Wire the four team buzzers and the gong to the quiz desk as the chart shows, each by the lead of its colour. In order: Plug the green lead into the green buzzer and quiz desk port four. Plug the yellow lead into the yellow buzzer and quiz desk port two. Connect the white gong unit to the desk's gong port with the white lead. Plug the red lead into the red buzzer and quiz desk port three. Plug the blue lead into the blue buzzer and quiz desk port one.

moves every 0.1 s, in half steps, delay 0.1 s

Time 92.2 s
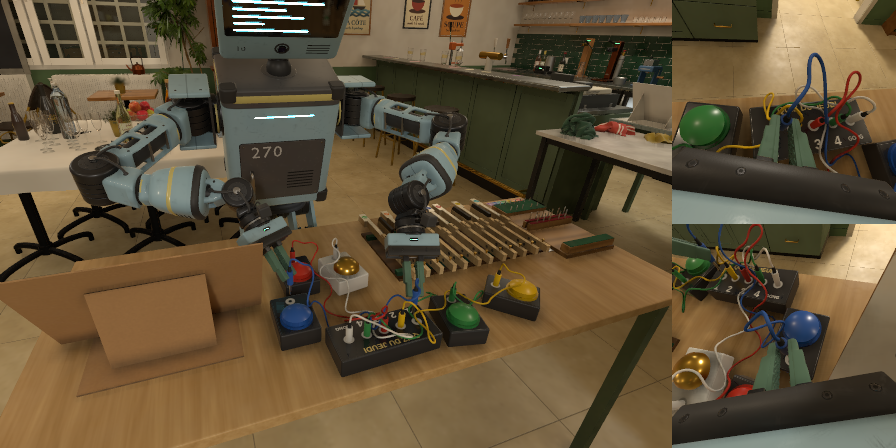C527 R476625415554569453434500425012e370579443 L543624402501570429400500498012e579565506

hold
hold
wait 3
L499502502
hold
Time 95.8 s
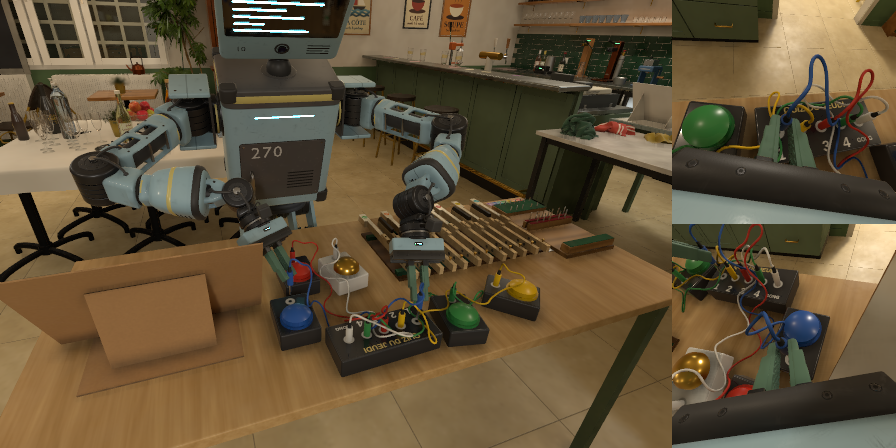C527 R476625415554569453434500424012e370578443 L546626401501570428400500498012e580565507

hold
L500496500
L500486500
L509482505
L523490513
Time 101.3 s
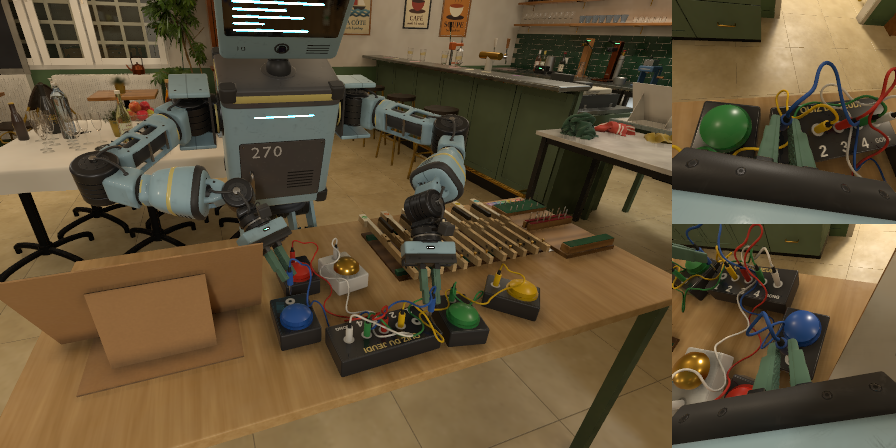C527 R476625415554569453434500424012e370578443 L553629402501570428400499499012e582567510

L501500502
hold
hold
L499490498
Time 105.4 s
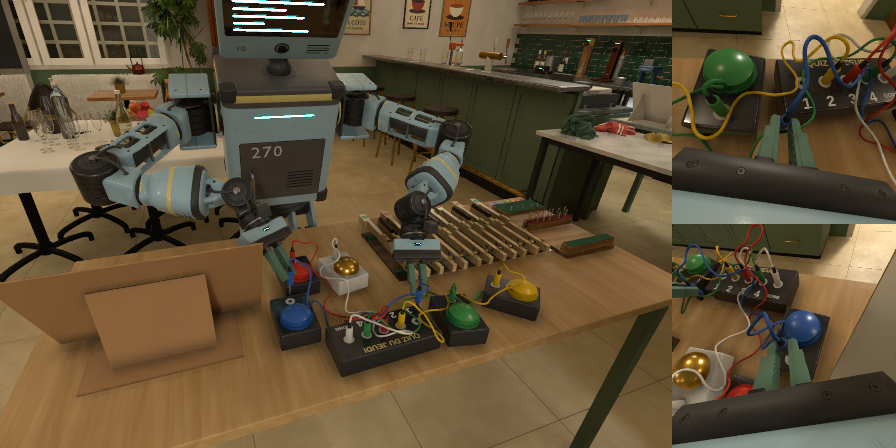C527 R476625415554569453434500424012e370578443 L550638420501570428400499498012e589573522

L461500484e483504472
L463498483
L465500483
L465498483
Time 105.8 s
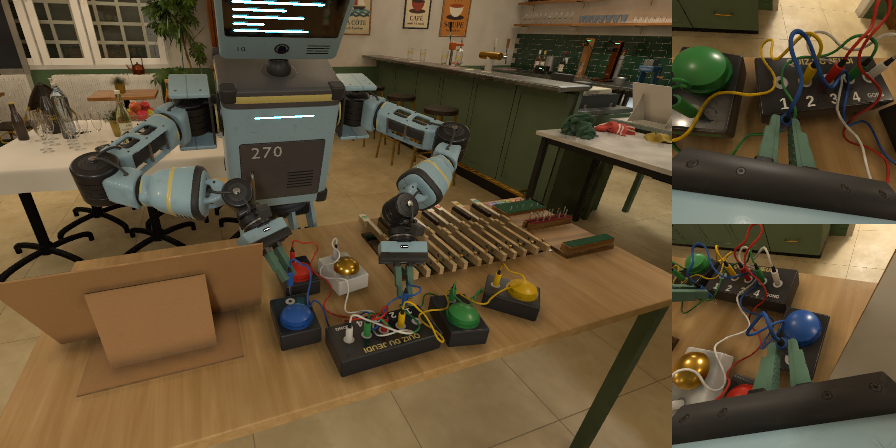C527 R476625415554570453434500424012e370579443 L541638417501570428400499498012e585574516

L466502488
L470502489
L481500494
hold
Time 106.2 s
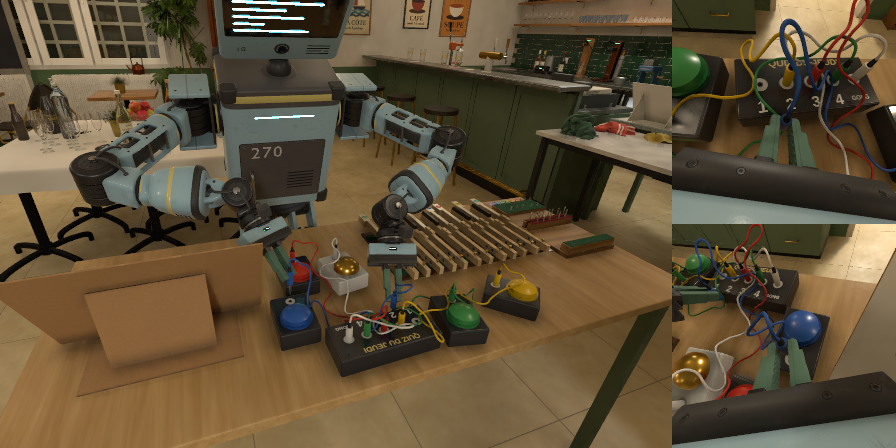C527 R476625415554569453434500424012e370578443 L534638415501570428400499498012e581575511

L506494502
L514484502
L514468502e510474507
L512456502
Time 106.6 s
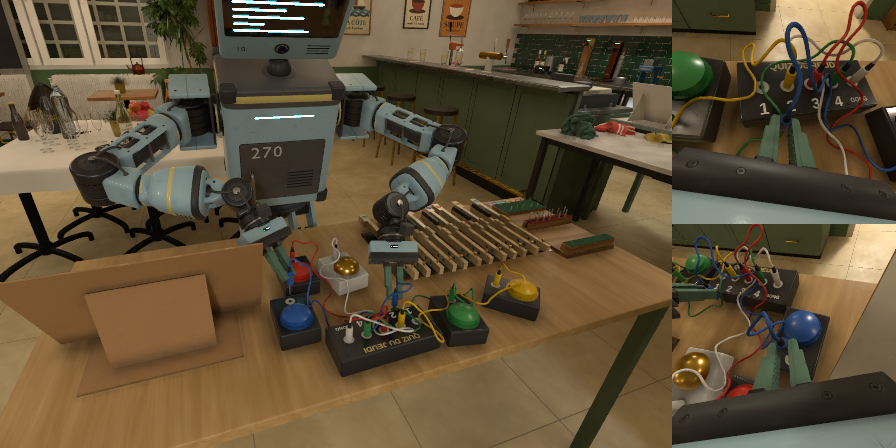C527 R476625415554569453434500424012e370578443 L536636415501570428400499498012e582575512

L511450497
L512454489
L519464470
L528480456
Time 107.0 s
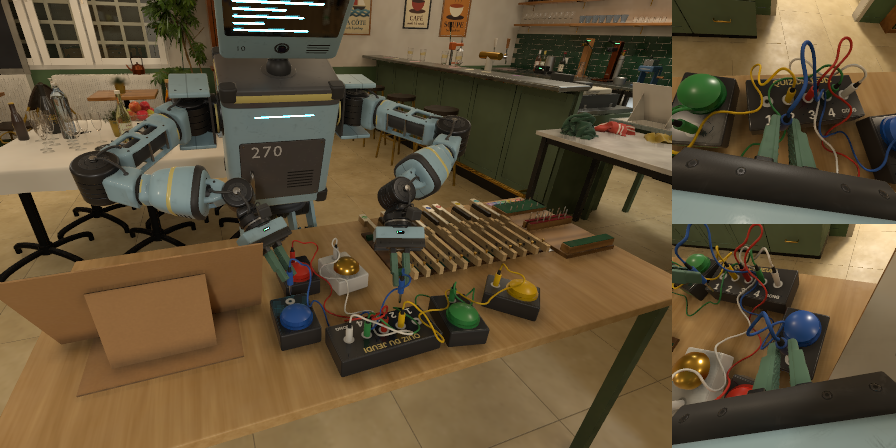C527 R476625415554569453434500424012e370578443 L539626413501570428400499498012e584568513

L531496453e487488480
L527502458e485492479
L520506468e488498486
L512506481
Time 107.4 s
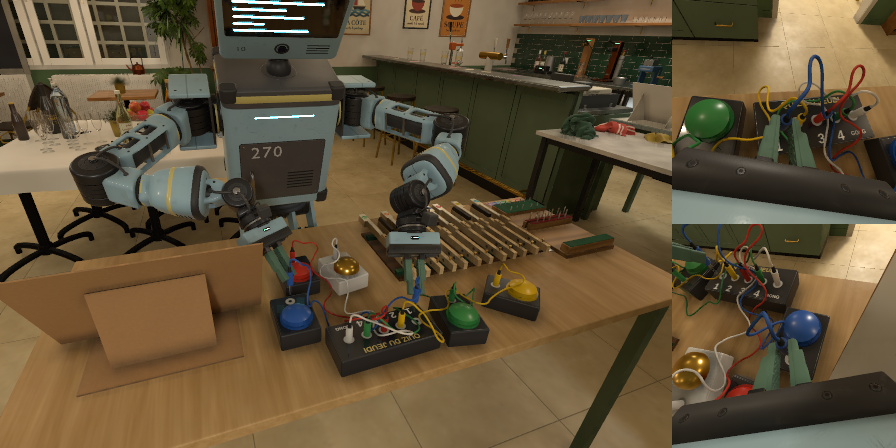C527 R476625415554569453434500424012e370578443 L545625404501570428400499498012e581566509

L507506492
hold
hold
hold
L494498521
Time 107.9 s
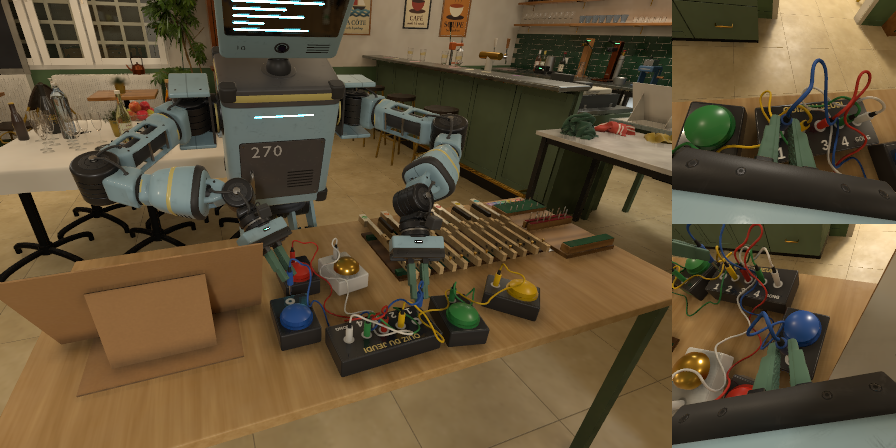C527 R476625415554569453434500424012e370578443 L546625402501570428400500498012e580566508

L486496542
L482502555
L478512558
L482530545
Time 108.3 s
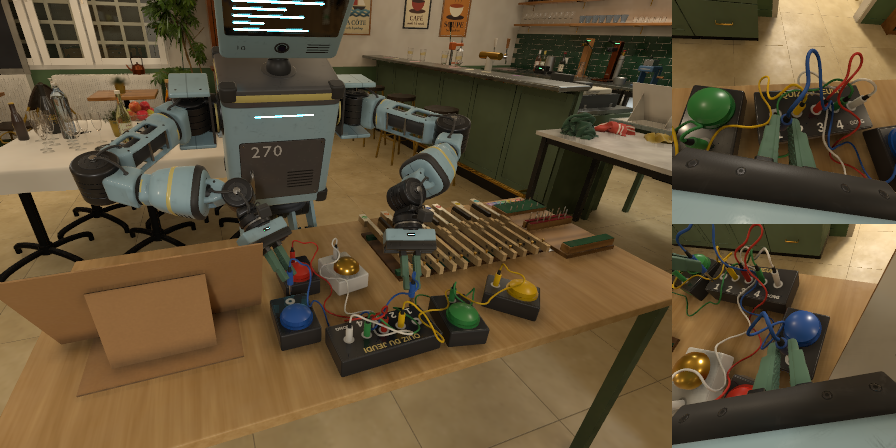C527 R476625415554569453435500424012e370578443 L543626411501570428400500498012e584567512

L488548526e502524507
L493554510e494526498
L491550502e491526495
L483530495500504500500
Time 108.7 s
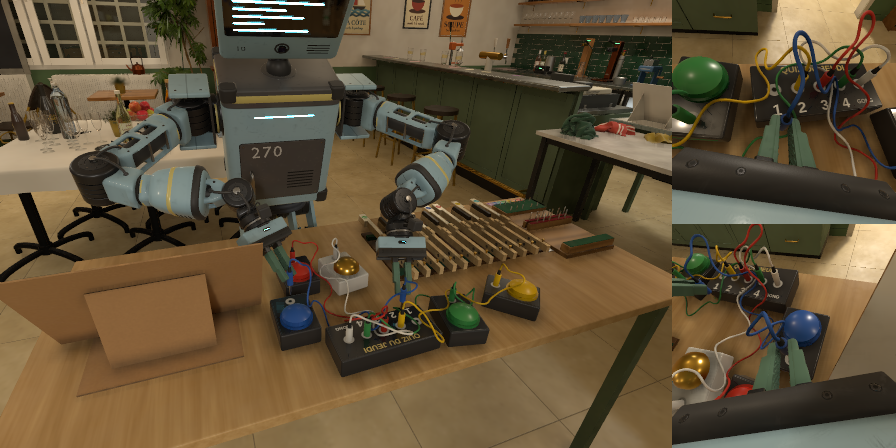C527 R476625415554569453434500424012e370578443 L540636416501570428400499499012e585572515

L471516491500508500500
L466502490500510500500
L463500491500508500500
L464500494500508500500
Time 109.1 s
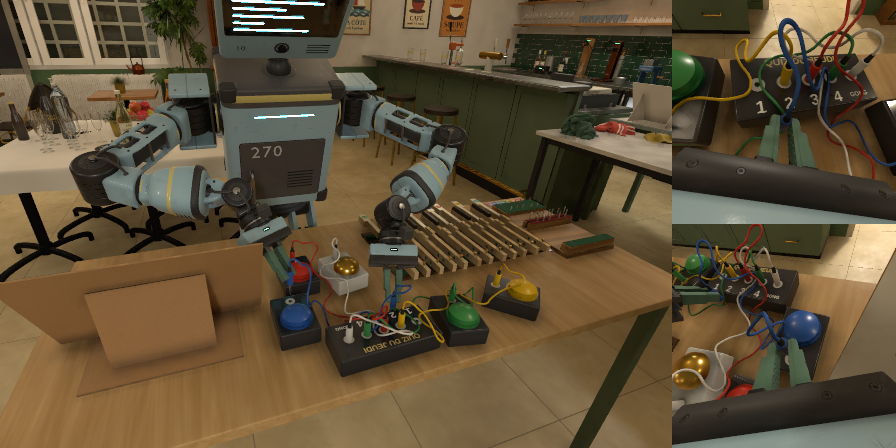C527 R476625415554569453434500424012e370578443 L534639414497570428400499504012e582575512

L466500500500510500500
L473500513500508500500
L479500523500506500500
L488500526e508498509
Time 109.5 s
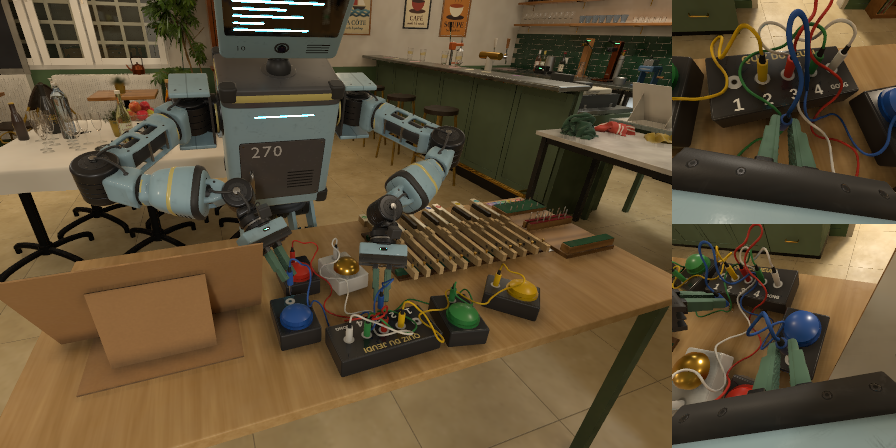C527 R476625415554569453434500424012e370578443 L527639416493570429400500510012e580575510

L491500522e508496509
L494500515
L498498506
L509494497
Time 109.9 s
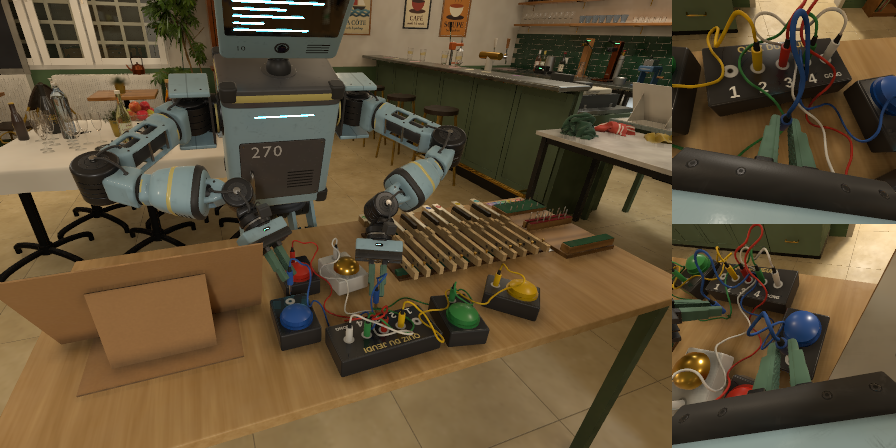C527 R476625415554569453434500424012e370578443 L526639420492570429401500511012e581575511

L517484493
L519470493500498500500
L519456491500496500500
L525450487500494500500
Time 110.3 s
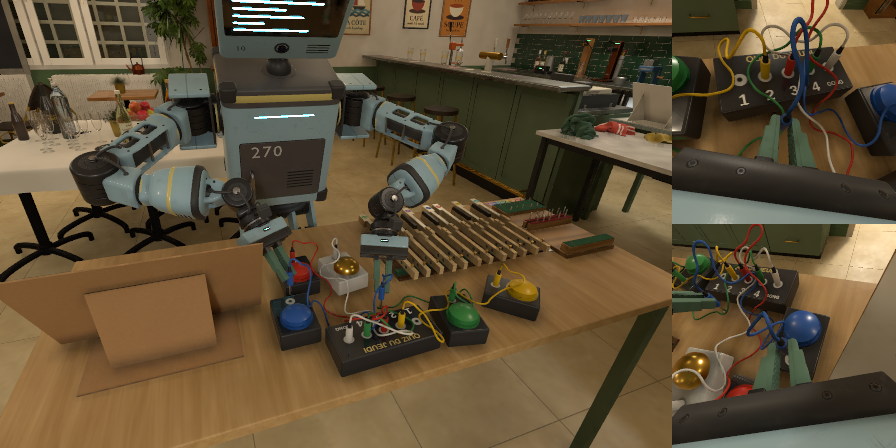C527 R476625415554569453434500424012e370578443 L529634419493570429400500510012e583573512

L530450482500492500500e506466500
L541462466500490500500e500470494
L550476452500490500500e493480488
L549492448500492500500e489490482
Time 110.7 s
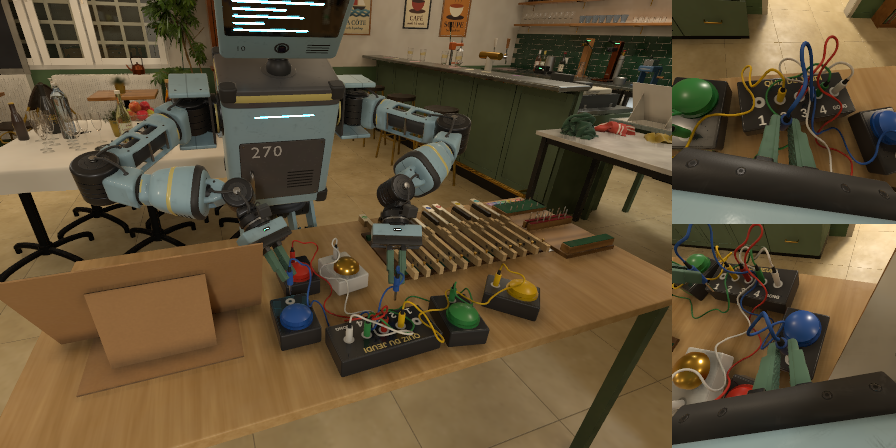C527 R476625415554569453434500425012e370578443 L537624413497570428400499503012e584566512

L546504451500492500500
L535506460
L521506473
L508506486
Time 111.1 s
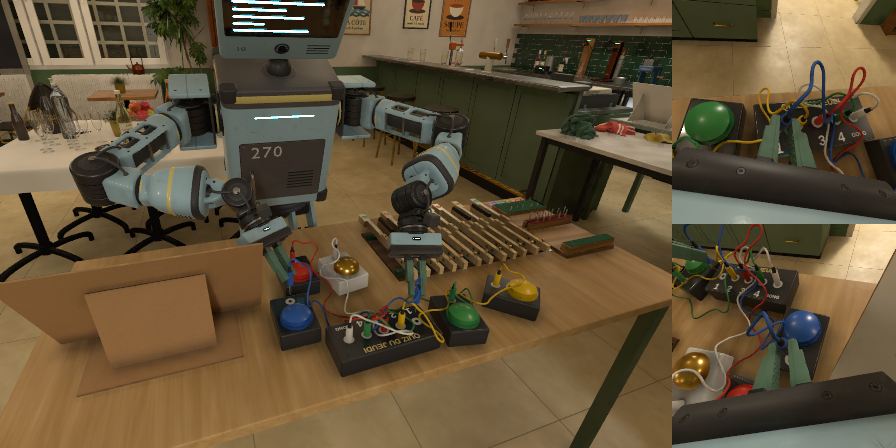C527 R476625415554569453434500424012e370578443 L545625403500570428400499499012e581566509

hold
L500500500500498500500
hold
hold
